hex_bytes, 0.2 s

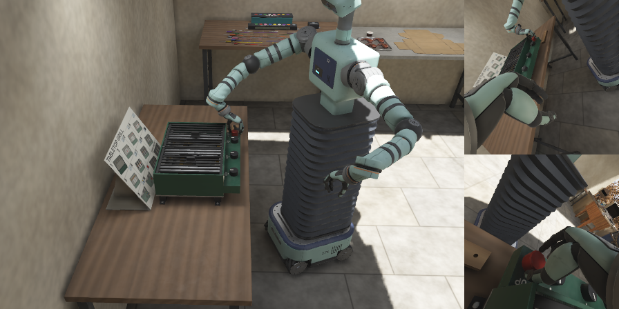R 26 1054 1623, 0 100 0, 96 0 -28, 26, tips 13 13 104, 13 66 105, 5 36 62. L 374 919 1030, 0 100 1, 64 0 -77, 26, tips 13 -20 105, 18 -58 105, 4 -59 105. Base. Camera 1176, 1 59 81, 100 -1 0

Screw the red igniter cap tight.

8078007FC7F87FA7FAAD58008008008008008008008008008087F97F9800800800AD5800800800800800800800800800800800800
